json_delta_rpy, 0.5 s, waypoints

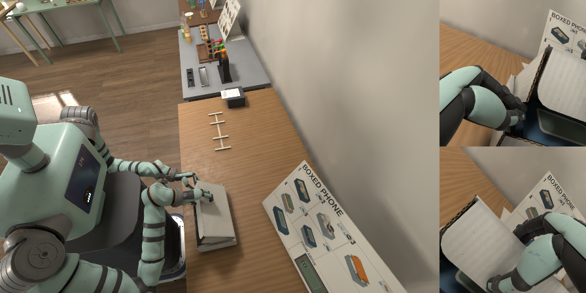R 428 -43 921, 26 1 -97, 97 4 26, 53, tips 12 4 105, 18 69 105, 3 70 105. L 403 34 867, 42 -83 -37, -89 -45 -1, 0, tips 10 -33 104, 18 -39 104, 4 -44 105. Base. Camera 515 -382 1692, 2 61 -79, 98 -15 -9

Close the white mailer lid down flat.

{"right": {"position": {"x": 3.3, "y": -0.7, "z": -2.8}, "rotation": {"roll": -0.1, "pitch": 1.0, "yaw": -0.1}, "grip": 0.46, "thumb": {"thumb_x": 1.0, "thumb_y": 6.2, "thumb_z": 0.2}, "index": {"index_x": 0.0, "index_y": -4.7, "index_z": 0.0}, "middle": {"middle_x": 0.0, "middle_y": -2.8, "middle_z": 0.0}}, "left": {"position": {"x": -8.0, "y": 13.4, "z": 4.5}, "rotation": {"roll": 0.0, "pitch": 0.2, "yaw": 0.0}, "thumb": {"thumb_x": 1.1, "thumb_y": -3.6, "thumb_z": -1.8}, "index": {"index_x": 0.6, "index_y": -3.2, "index_z": -0.3}, "middle": {"middle_x": -0.7, "middle_y": 0.8, "middle_z": -0.9}}, "base": {"forward": 0.0, "left": -0.1, "turn_left": 0.0}}
